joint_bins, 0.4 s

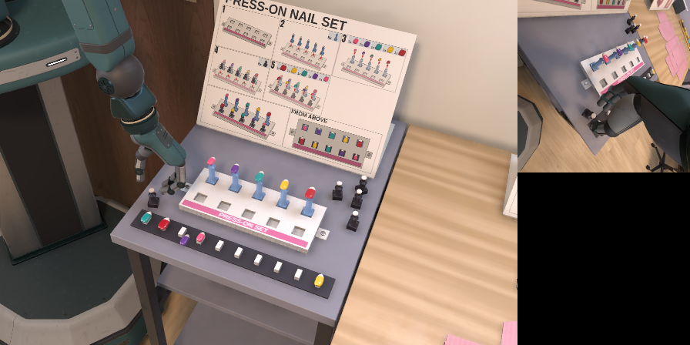R joints -30 33 133 -3 -23, 384 186 53, -13 -35 -93, 60 71 -36, 33, tips 15 23 125, 24 70 125, 6 71 125. Torso joints 650. Base. Camera 1100 -26 828, -59 37 -72, 51 86 2

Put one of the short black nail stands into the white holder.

129 129 129 126 127 88 128 128 128 128 128 128 128 128 128 128 128 128 128
